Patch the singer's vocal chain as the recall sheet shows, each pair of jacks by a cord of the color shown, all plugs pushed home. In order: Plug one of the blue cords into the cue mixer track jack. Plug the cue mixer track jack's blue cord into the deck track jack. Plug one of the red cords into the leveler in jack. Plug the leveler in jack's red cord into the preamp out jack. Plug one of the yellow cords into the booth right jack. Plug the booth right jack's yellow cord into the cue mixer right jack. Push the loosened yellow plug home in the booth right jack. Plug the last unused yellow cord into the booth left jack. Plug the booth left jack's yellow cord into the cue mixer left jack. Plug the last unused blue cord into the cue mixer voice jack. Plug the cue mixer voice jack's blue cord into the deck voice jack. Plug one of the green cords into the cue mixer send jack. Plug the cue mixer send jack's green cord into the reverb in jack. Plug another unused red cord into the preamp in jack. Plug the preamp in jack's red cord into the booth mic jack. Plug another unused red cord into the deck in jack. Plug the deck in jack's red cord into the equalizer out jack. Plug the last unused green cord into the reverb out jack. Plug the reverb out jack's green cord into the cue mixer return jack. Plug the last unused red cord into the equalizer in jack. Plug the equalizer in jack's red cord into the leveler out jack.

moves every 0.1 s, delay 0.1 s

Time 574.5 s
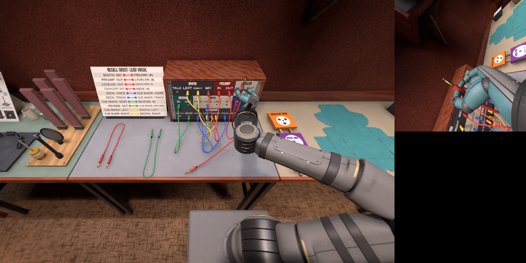C549 R539578363459488590583536543002t515529590i515548591m505537552e590571253 E500549

R543546523470488507500e500502480
R542546526471489508500e496495493
R541545529471489508500e501500510
R540545531471489508500e509512526
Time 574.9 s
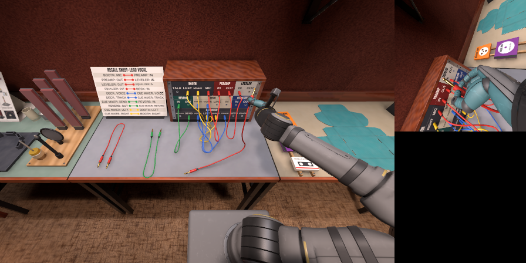C549 R551592369449511585575554538002t515529590i515548591m505537552e591572249 E500549

R539546532472489508500e517527538
R537547532472489508500
R535549532473489508500
R532548531475490508500
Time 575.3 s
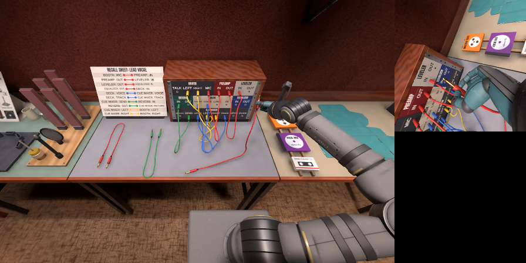C549 R564607379437530572565571527001t515529590i515548591m505537552e595578259 E500549

R522535522482493506500
R512519512490496503500
hold
Rt502507498i502492496
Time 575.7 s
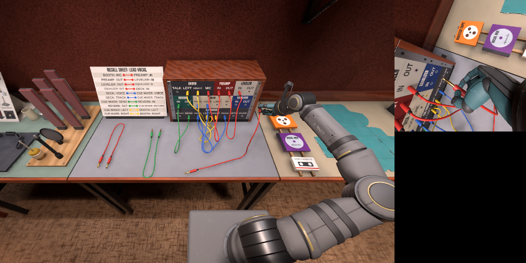C549 R571619385430539560558580517001t515529590i515548591m505537552e596588273 E500549

Rt502504499i501495497
hold
hold
hold
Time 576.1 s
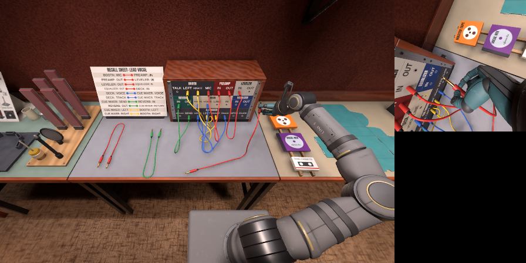C549 R571619385430539560558579517002t516528591i516548591m505537552e596588273 E500549

R500499500
hold
hold
R504515513494498502500
R507532527488495505500
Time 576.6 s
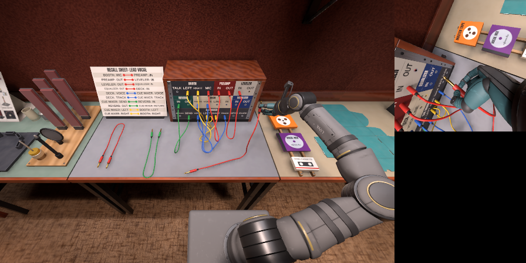C549 R571618385430539560558579517002t516528591i515548591m505537552e596588273 E500549

R501545541483493507500
R489548545482493507500
R472543541486494505500t501506497i501494497
R459537535490496503500t500507497i501493496
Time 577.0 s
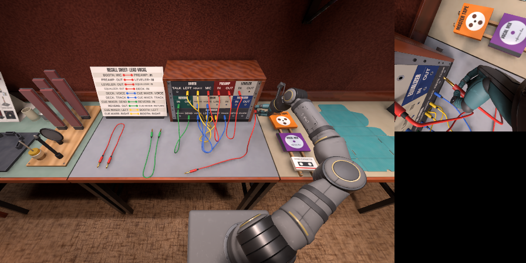C549 R570632397423543547551585507002t516528591i515548591m505537552e591595289 E500549

R447527524t501508496i502492495
R441518515t501509496i502491495
R441509507t501508497i502492496
R447504504t501505498i500495497
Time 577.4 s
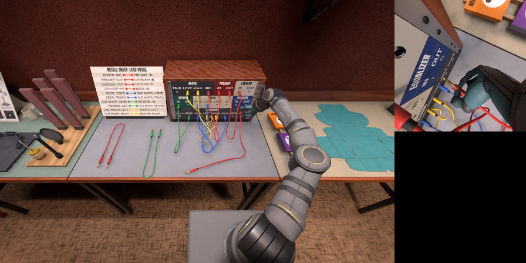C549 R554641405421544542550587502002t516529590i516548591m505537552e581600303 E500549

R458502504
R470501505t500505498i500495498
R481501506
R490500506
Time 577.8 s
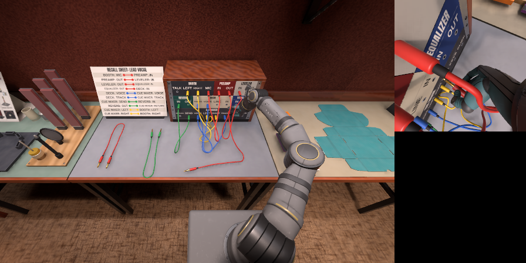C549 R540642406421544542550587502002t515529590i516548592m505537552e577599306 E500549

R496500505
R499499504
hold
hold
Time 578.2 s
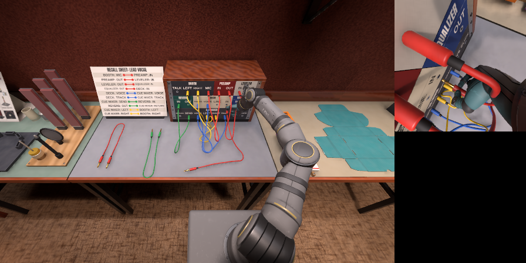C549 R539642408421544542550587502002t514529590i516548592m505537552e575600307 E500549

R500500500499500500500
hold
hold
hold
R501499500
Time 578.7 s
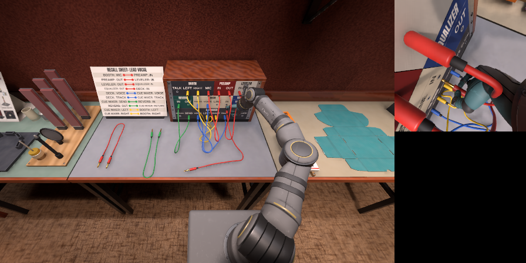C549 R539642408421545542550587502002t514529590i516548592m505537552e574600308 E500549

hold
R499500501499503501500
R496503501498508502500
R493505502496512502500
R492507502496515503500
R492506503496513502500
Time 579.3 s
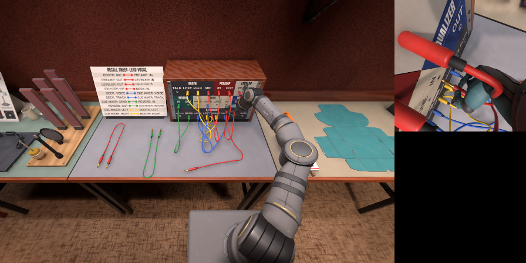C549 R538643408423544546548587497002t514529590i516548592m505537552e574599308 E500549

R495504504
R498501505
R500500506
R500499506
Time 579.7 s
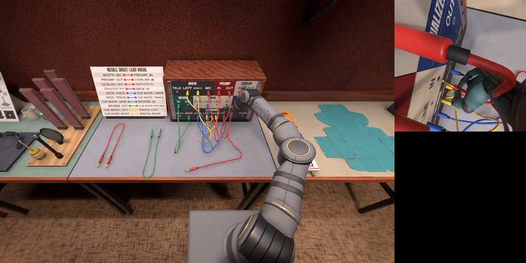C549 R536644410428544553546588489002t514529590i516548592m505537552e572599309 E500549

R500499506
R501498505500501500500t501506498i500494497
R504497504501502500500t502507497i501492496
R506495503502502500500t502508496
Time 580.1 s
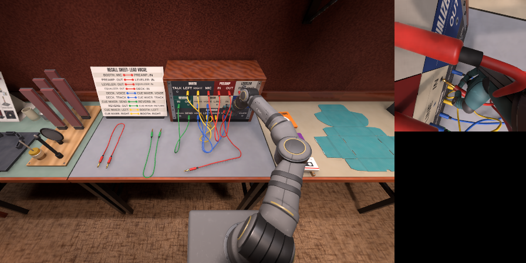C549 R536644412428544553546588488002t513529590i516548592m505537552e571600310 E500549

R508494503503503500500t503509496i502490495
R508493502503503500500t503510495i501489494
R508493503503503500500t503511495i501488493
R508493503502503500500
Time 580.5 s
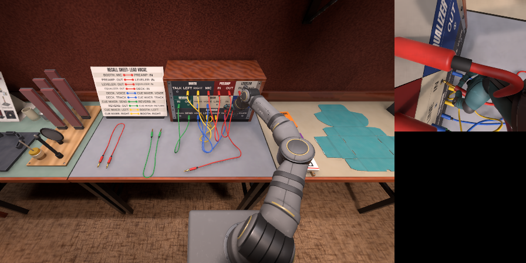C549 R538643412430543557545588489001t513530590i516549593m505537552e573599309 E500549

R506495503502502500500
R504495503
R502497503
hold
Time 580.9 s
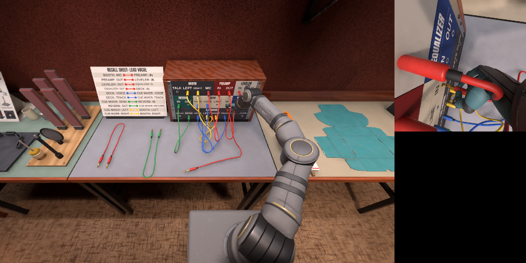C549 R539641412432542560545589490001t513530590i516549593m505538552e574598308 E500549

hold
hold
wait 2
R500499500
R500499497
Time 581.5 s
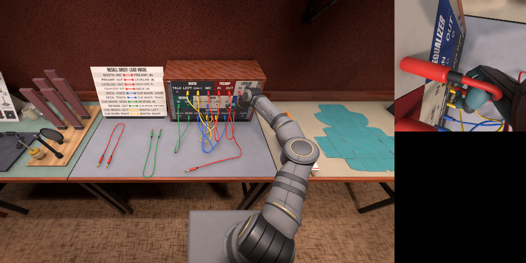C549 R540641412432542560545589490001t513530590i516549593m505538552e574597308 E500549

R500499494
R501498492
R500499492t503509496i501489494
R501499493t502506497i500492495
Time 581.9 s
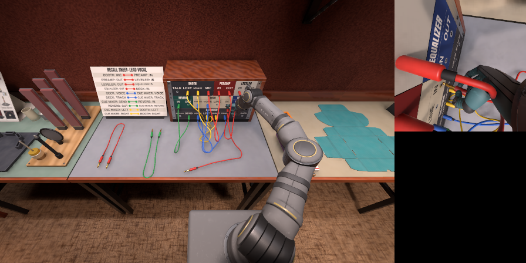C549 R540641410432542560545589490001t513530590i516549593m505538552e576597306 E500549

R500500495t502505498i500493496
hold
R500500498
hold
